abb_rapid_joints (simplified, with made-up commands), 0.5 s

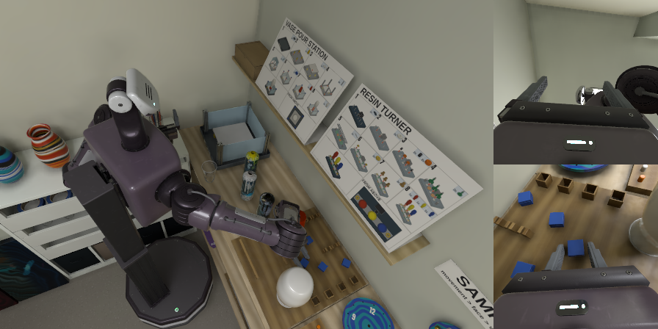R joints 83 62 -127 92 -70 -46 32, 401 -537 25, 9 -70 -71, -99 -13 0, 46. L joints -43 13 -13 135 8 90 99, 230 184 429, 0 0 100, -95 32 0, 110. Torso joints 826. Base. Camera -139 -594 1174, 49 40 -78, 72 -69 9
T_ROB_R: MoveAbsJ [83.3,61.8,-126.8,92.5,-69.9,-45.5,32.5], v10, fine, tool0;
T_ROB_R: g_MoveTo 45.5;
T_ROB_L: MoveAbsJ [-43.1,12.7,-13.1,135.0,8.3,89.8,98.9], v10, fine, tool0;
T_ROB_L: g_MoveTo 110.0;
Set_torso [826.4];
Set_base [0.0,0.0,0.0];

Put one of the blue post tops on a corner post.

T_ROB_R: MoveAbsJ [83.2,61.8,-126.7,92.4,-69.8,-45.4,32.4], v10, fine, tool0;
T_ROB_R: g_MoveTo 0.0;
